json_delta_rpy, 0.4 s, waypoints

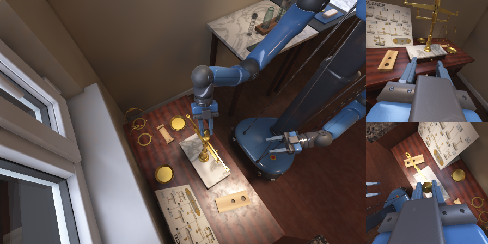R 710 -12 388, 21 52 -83, 93 -37 0, 25. L 438 138 208, 88 -42 -21, -43 -90 0, 50. Base. Camera 909 241 1054, -18 -45 -88, -87 48 -6

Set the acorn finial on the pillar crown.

{"right": {"position": {"x": 1.8, "y": -0.6, "z": -8.7}, "rotation": {"roll": 0.2, "pitch": -0.2, "yaw": -0.2}, "grip": 0.00}, "left": {"position": {"x": 0.3, "y": -1.3, "z": 0.2}, "rotation": {"roll": 0.1, "pitch": 0.1, "yaw": 0.0}}, "base": {"forward": -0.1, "left": 0.0, "turn_left": 0.0}}
